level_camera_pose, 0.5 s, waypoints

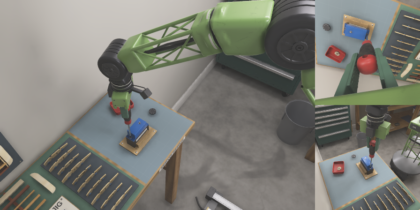R -112 801 594, 1 100 -2, -9 -1 -100, 31. Base. Camera 1886, -1 79 62, 100 1 0
R472700399501600498491499400031 B500500500

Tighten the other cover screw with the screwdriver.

R472700399501600498485499401001
